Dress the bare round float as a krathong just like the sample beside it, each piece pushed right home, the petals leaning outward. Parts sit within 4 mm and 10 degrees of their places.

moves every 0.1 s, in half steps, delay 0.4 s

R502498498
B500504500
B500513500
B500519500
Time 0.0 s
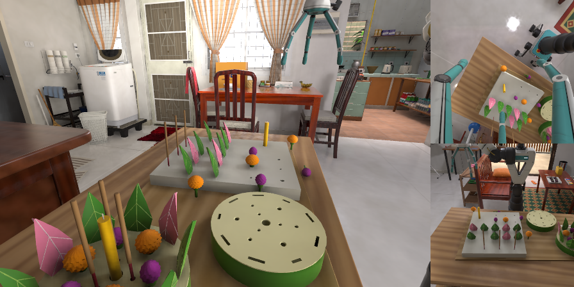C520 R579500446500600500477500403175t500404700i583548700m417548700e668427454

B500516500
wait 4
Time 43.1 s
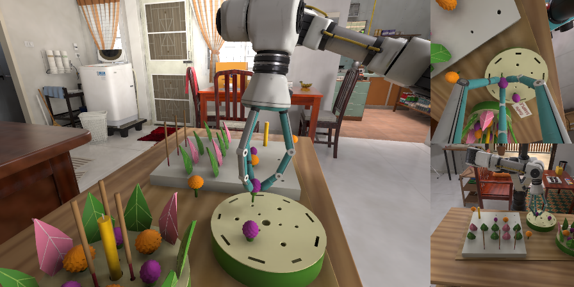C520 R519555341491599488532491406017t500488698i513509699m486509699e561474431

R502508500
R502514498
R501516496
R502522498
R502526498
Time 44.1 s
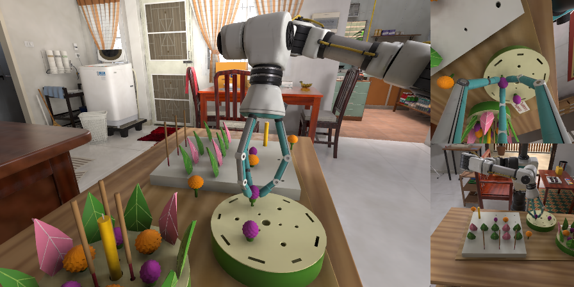C520 R519560342490597476532480407017t500488698i513509699m486509699e564481439

Rt500514495i480488491m521489491
R502502498t500501500i500500501m500500501
Rt500499500i501500500m499500500
R502500498t500498500i501500500m499500500
Rt500498500i501500500m499500500
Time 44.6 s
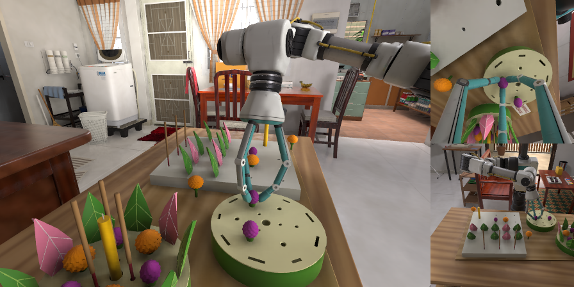C520 R519563342490596476532480407017t500487698i513509699m486509699e563482439

R502496498t500498500i502501500m499501500
Rt500490501i508504500m493504500
R502490500t500485501i513506500m488507500
R499472506t500482501i514507500m486507500
R492454518502500502500m491504500
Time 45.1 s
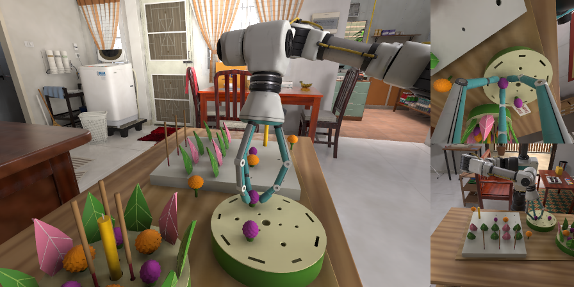C520 R519563342490597476532480407023t500484698i515510700m483510700e563483439

R464442544503502504500
R431444570505502505500
R398460589506504507500e516500519
R381482594508504507500e504506507
R385512583508504509500
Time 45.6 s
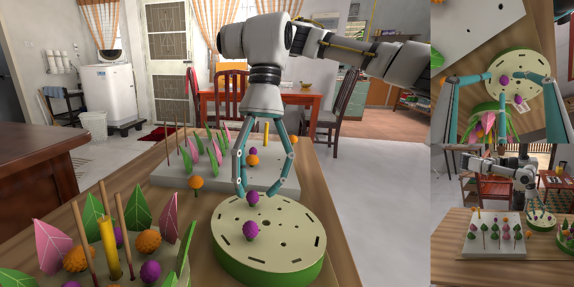C520 R518558344490597476532481407058t500465699i531518700m469518700e564481440

R399532564508504507500
R431544539
R457542517
R480532504503502504500
R491522498
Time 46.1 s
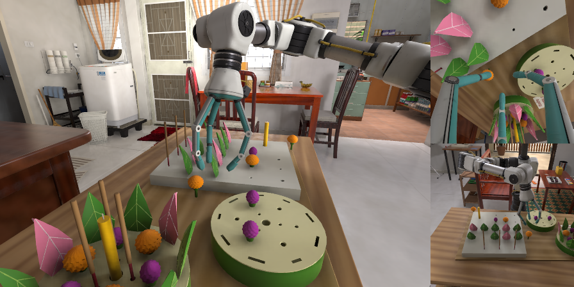C520 R497554361486597480531485406059t500464699i531518700m468518700e566481442

hold
hold
hold
hold
R499512496t500503500i497498500m503499500
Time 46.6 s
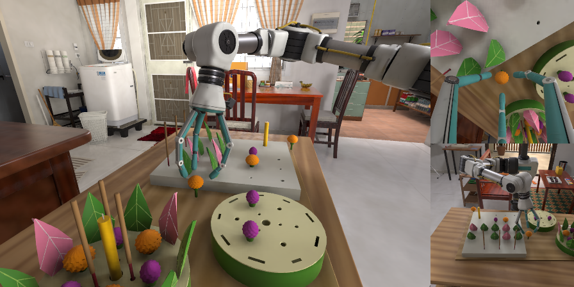C520 R489561365484597482530488405059t500464699i531518700m468518700e564485441

R497524495t500505500i495497500m505497500
R497532495t500505500
R497530495t500505500i495497500m505497500
R499518496t500505500i495497500m505497500
Rt500505500i495497500m505497500
Rt500505500i495497500m505497500
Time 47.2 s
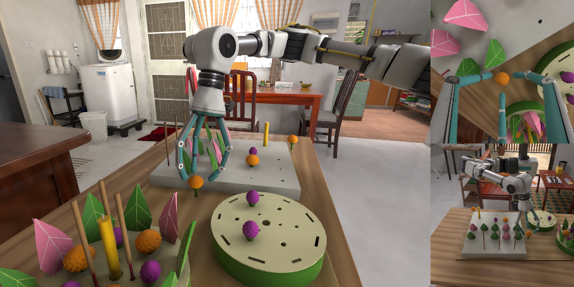C520 R489563364483597482530488405054t500467699i529517700m470517700e563486440

Rt500505500i495497500m505497500
Rt500505500i495497500m505497500
R502496498t500505500i495497500m505497500
R502482498t500511497i486491495m515492495
R503462495t500522492i471483487m529484487
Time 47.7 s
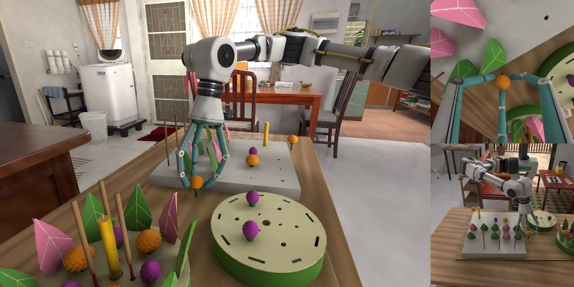C520 R488568364483597483530488405037t500475699i521512700m478512700e562488440

R514434479500498500500t500531487i460477479m540477479
R528416459
R549416424500496500500
R570430395500496500500t500528489e490448461
R582446375500496500500
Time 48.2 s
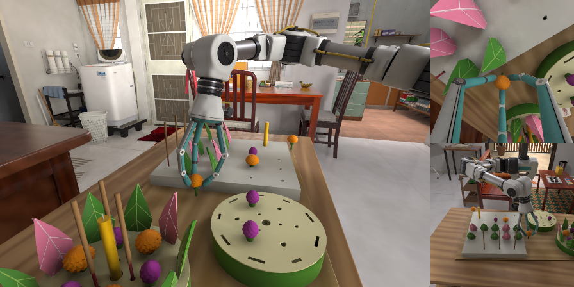C520 R488566364483597482530488405030t500479699i518511700m482511700e562487440

R587458369500496500500
R580486383
R566512404
R542530438500498500500
R525534464
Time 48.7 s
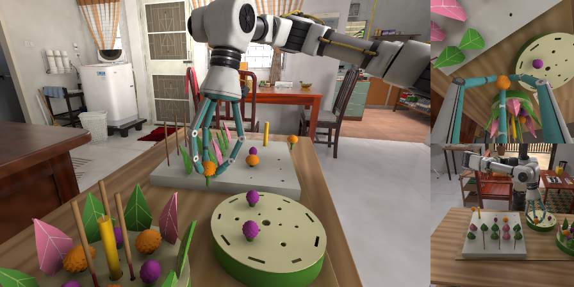C520 R498551349483597482532488406028t500480698i518511700m482511700e562477434

R511528483
R507518492
R504510497
hold
hold
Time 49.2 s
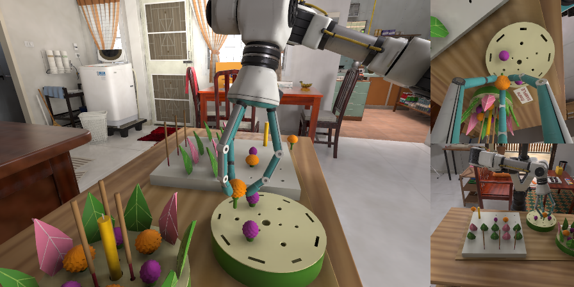C520 R510553331483597482533488406028t500480698i518511700m482511700e558474425

Ri460477479
hold
hold
R500502498498500498500
R500508500
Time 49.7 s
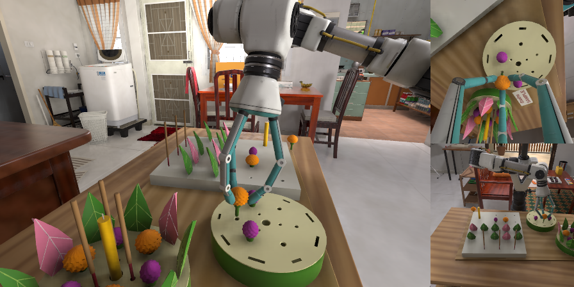C520 R510555331484597482533488407028t500480698i518511700m482511700e557475425

R500510500498500498500
R502512500
R502514498
R502516498
R502522498
R502526498
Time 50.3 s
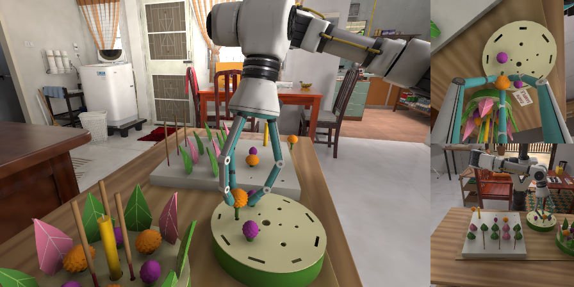C520 R510557331484597481533487407028t500480698i517511700m482511700e557476426

R502526498
R502522498t500527490
hold
hold
hold
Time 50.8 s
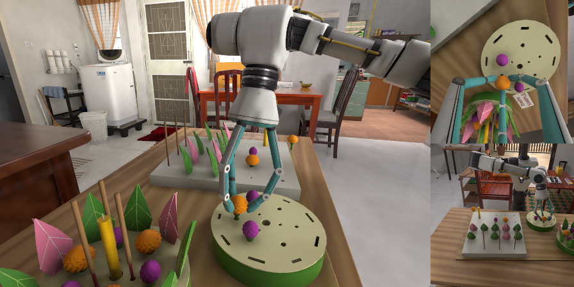C520 R510560331484597480533486407028t500480698i517511700m482511700e556478426

Rt500514496i479488492m521488492
R502502498t500501500i500500501m500500501
R502500498t500499500i501500500m499500500
Rt500498500i501501500m499501500
R502498498t500498500i501501499m499500499
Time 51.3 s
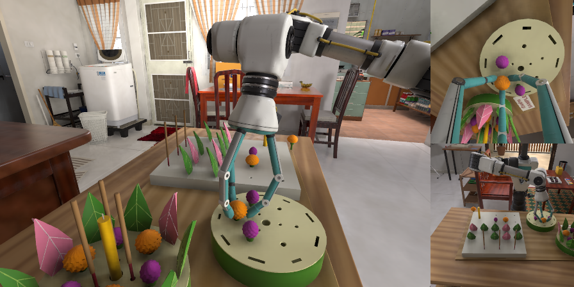C520 R510563331484597480533486407028t500480698i517511699m482511699e556479426

R502496498t500498500i502501500m499501500
R502492498t500491501i508504500m492505500
R502488500t500487501i512506500m489506500
R508474507t500490501m491505500
R514458518t500495500
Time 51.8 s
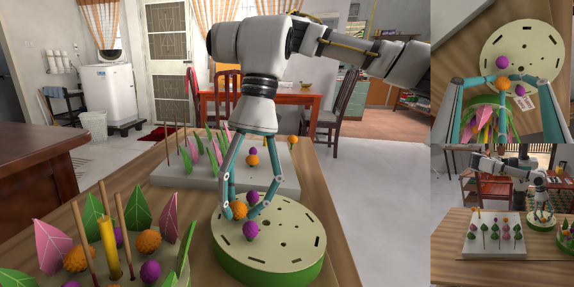C520 R510563331485597480533486407034t500477698i519512700m479512700e556480426

R532446546
R551444579e564478579
R566458611
R576474629
R582490638
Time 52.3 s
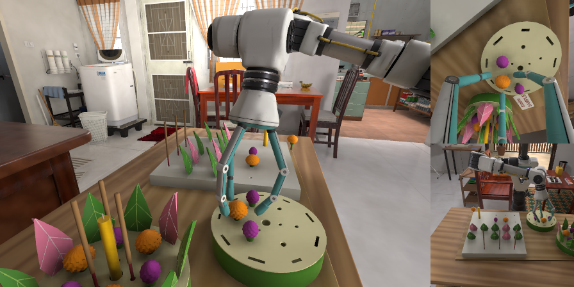C520 R511560332484597480533486407059t500464699i531518700m469518700e557478427

R585496642502502498500
R585498642e636534612
R584498640502502500500e648538604
R584498640502502500500e657544594
R586498639
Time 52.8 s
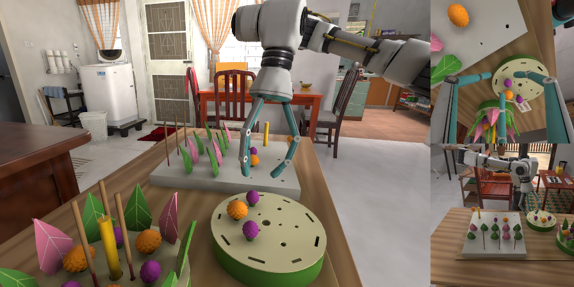C520 R523552354484597480533486407060t500464699i532519700m469518700e574476448

R585496642
R585496642
R585496642504502497500
R584498640
R584498640
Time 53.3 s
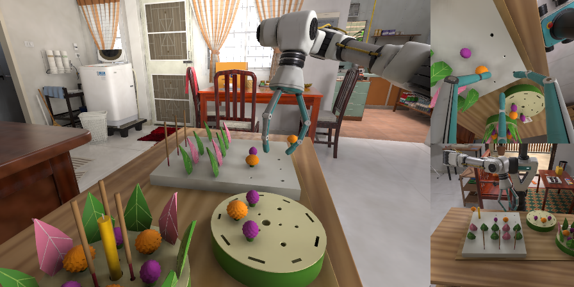C520 R540552383483597480532486406060t500464699i532519700m469518700e604484469

R585498642502502500500
R585500642
R582504636e634574474
R569520616
R551536589
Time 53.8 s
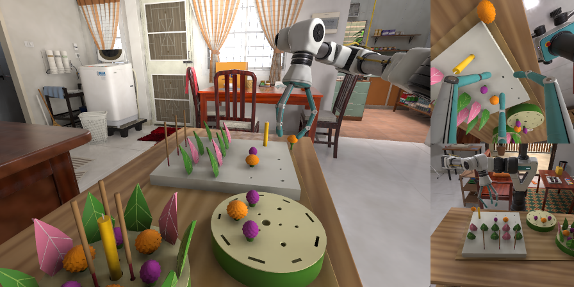C520 R556552413483597481531487406060t500464699i532519700m469518700e639500477

R532544555
R516540525
R504530507
R500520500
R499510496
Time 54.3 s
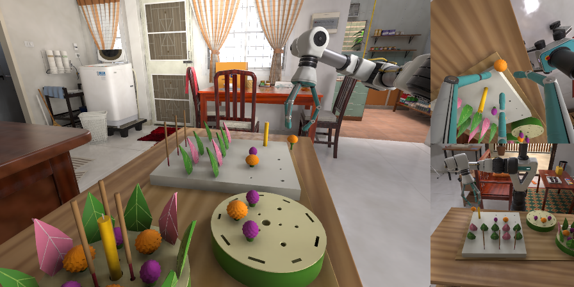C520 R571555439483597481530487406060t500464699i532519700m469518700e665513473

Re498510500
hold
hold
hold
hold
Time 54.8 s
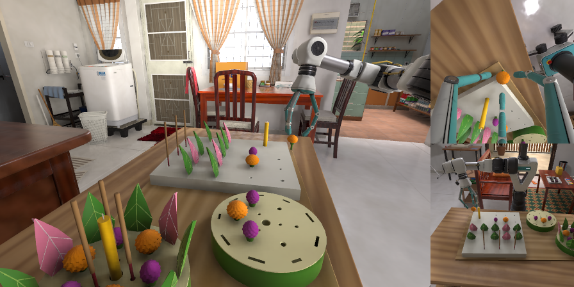C520 R573561443483597482530487406060t500464699i532519700m469518700e669515472

R499512496t500505501i495497500m505497500
R498524492502502500500t500505501
R500532490t500505500m505497500e505510495
R500528490t500506500i495497500m505497500
Rt500506500i495497500m505497500
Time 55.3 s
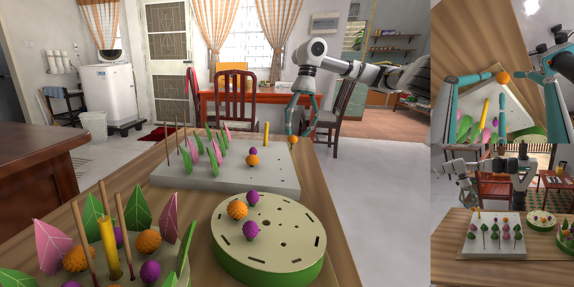C520 R573562443483597482530487406060t500464699i532519700m469518700e669516472

R501508496t500506500i495497500m505497500
Rt500506500i495497500m505497500
Rt500506500i495497500m505497500
Rt500506500i495497500m505497500
R502494498t500507498i492495497m508495497
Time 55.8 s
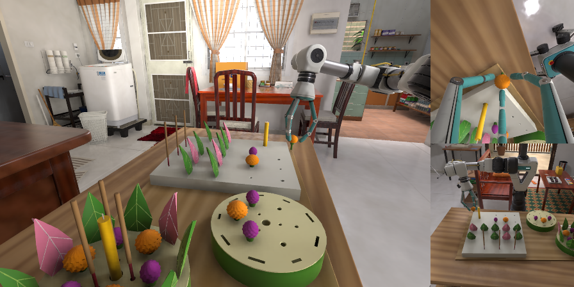C520 R572567442484597483529488405040t500474700i524514700m477513700e669517472

R501480496t500518493i477486490m523487490
R498462492t500529488i464479482m537479482
R490438473500498500500t500531487i460477480m540478480
R479424447500496500500t500529488
R465430409500492500500t500528489i460476480
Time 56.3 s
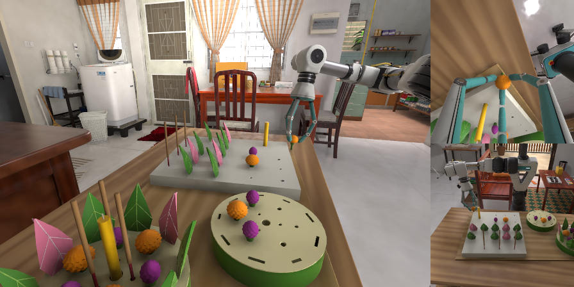C520 R572567442484597483529488405032t500479700i520512700m481511700e669517472

R451448375500490500500m540478480
R445466354500488500500
R441476343500486500500
R440480341500486500500
R440482339498486500500t500527490m541479480
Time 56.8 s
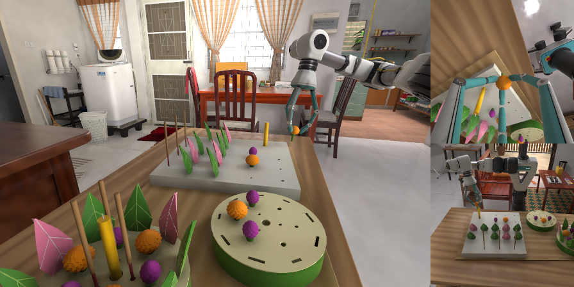C520 R569555432484597482532488406028t500482698i519513699m481510699e662512474

R440482339498486500500
R440484341498486500500
R440482341498486500500
R440484339498486500500
R440482339498486502500m541480480
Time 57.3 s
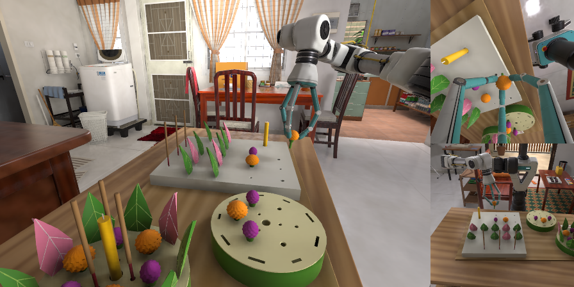C520 R556551401486597482540489409028t500482698i519513699m482510699e631497477

R440484339498486502500
R440484341498486502500
R443490344496486501500
R451510365
R461530390498492502500e439444413
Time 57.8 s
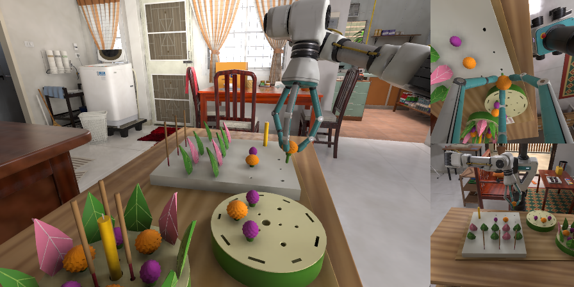C520 R544548369488597481549489414029t500482698i519513699m482511699e594484465

R475540430498496502500t500526490m542481479e467452440
R486536462
R497528484
R499520494
R501512496
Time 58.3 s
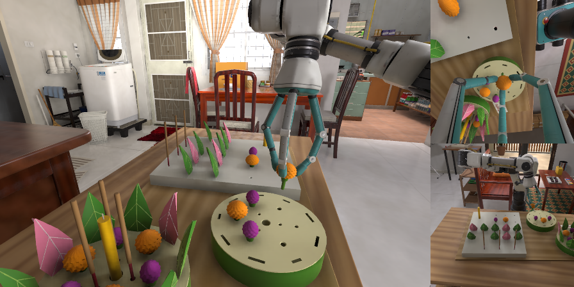C520 R533550341490597479556488418029t500482698i520512699m482511699e568478443

Ri459478480m540480480
hold
hold
hold
R500500500499500496500t500526491i458479480
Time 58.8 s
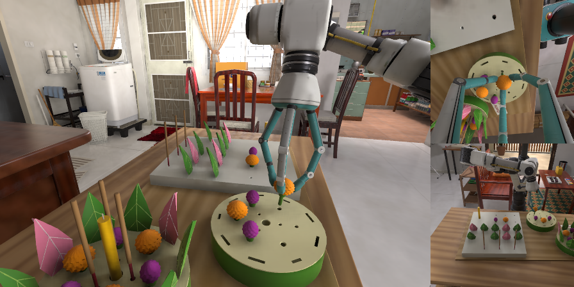C520 R532555338489597478556488418029t500482698i521512699m483512699e566474438

R496504501496500493500
R494508501496500489500
R492510502496500489500
R496510501496500491500
R498510500
R502512500
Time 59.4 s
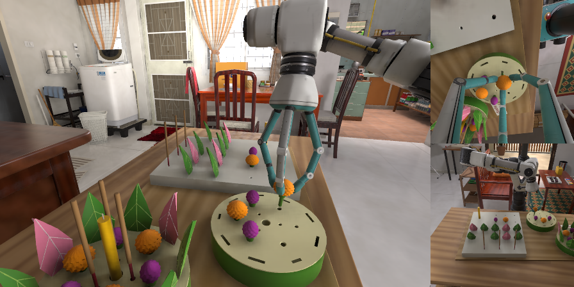C520 R532556338492597477556486418029t500482698i520512699m483512699e566475438

R502516498
R502522498
R502526498t500525491i458479479m541480480
R502526498
R502522498
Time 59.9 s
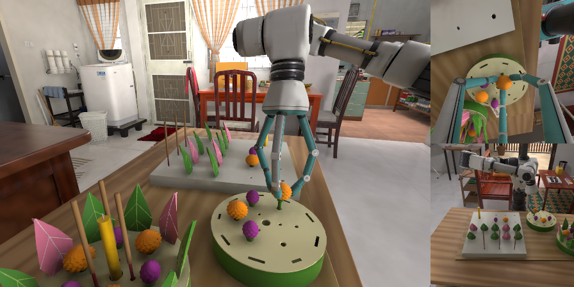C520 R531558339496597475555481419029t500482698i520512699m483512699e565478439

hold
hold
hold
Rt500519494i467484486m532485487
R502502498t500506498i488494497m511495497
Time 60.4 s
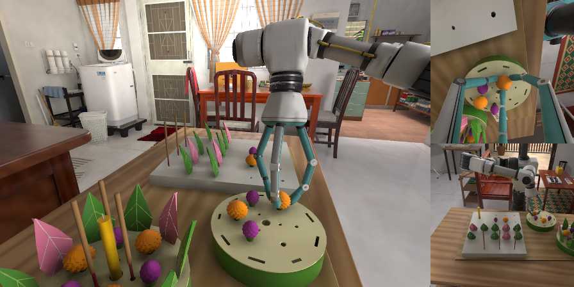C520 R531563339496597475555481419029t500482698i520513699m483512699e564481439

Rt500499500i501500500m499500500
R502500498t500498500i501500500m499500500
Rt500498500i501501500m499500500
R500496498t500498500i501501500m499501500
R502492498t500494500i504503500m495503500
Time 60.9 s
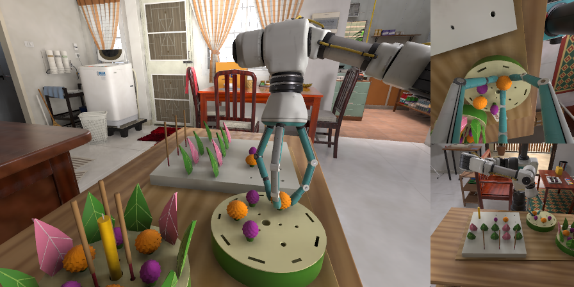C520 R531563339496597475555481419030t500482698i521513699m482512699e564481440

R500488500t500487501i510505500m490506500
R502472508t500486501i509504500m490505500
R503456524502504502500i505502500
R503442563503510504500
R503440602505518503500e581480573
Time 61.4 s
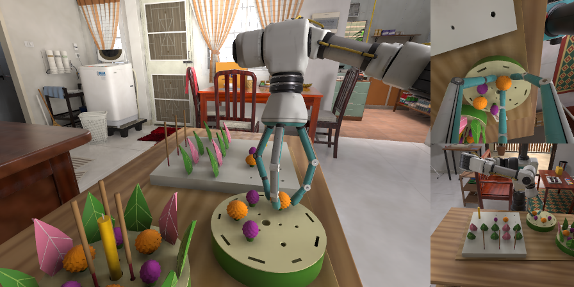C520 R531563339496597475555481419040t500476698i525516700m477514699e564481439

R501452639503524505500e606496594
R499468660505526505500e617508598
R497482668505528505500e622522595
R496490668505526505500e620530585
R494508648505524505500e609536569
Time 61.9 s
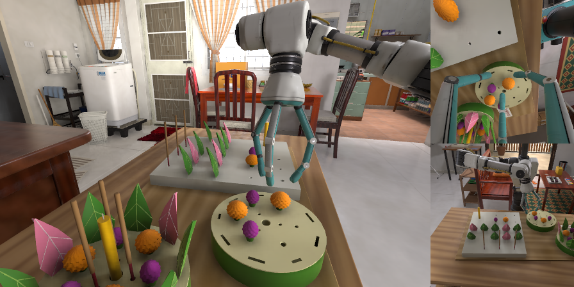C520 R531554350493597477550483415059t500464699i532519700m469518699e571478446

R493526622505520505500
R492540579505514503500
R490542541502508502500
R495534513
R496522501
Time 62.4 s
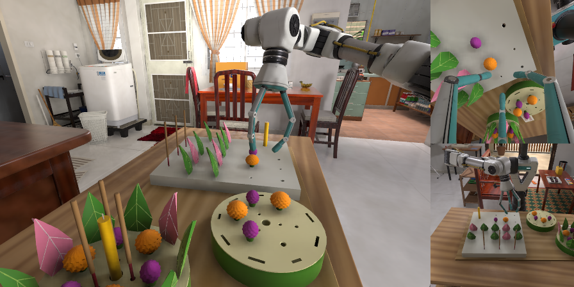C520 R529552383485597480534487407059t500464699i532519700m469518699e595481464

hold
hold
R502500498
hold
hold
